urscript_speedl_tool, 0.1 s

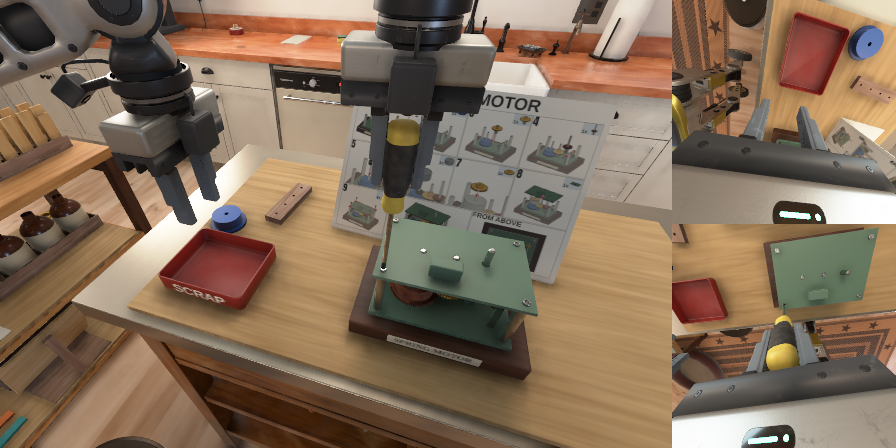R 63 170 276, 0 100 0, 98 0 -19, 29. L -170 233 309, 1 100 0, 30 0 96, 38. Base. Head 18 41. Camera 456, 0 66 76, 100 0 0

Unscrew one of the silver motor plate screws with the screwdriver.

speedl(in_tool([-0.008, 0.003, -0.012, 0.00, -0.01, -1.87]), a=5) # right
rq_move(211) # right
speedl(in_tool([0.000, 0.000, 0.000, 0.00, 0.00, 0.00]), a=5) # left
rq_move(166) # left
set_base([0.000, 0.000, 0.00])
set_head([0.00, 0.00])
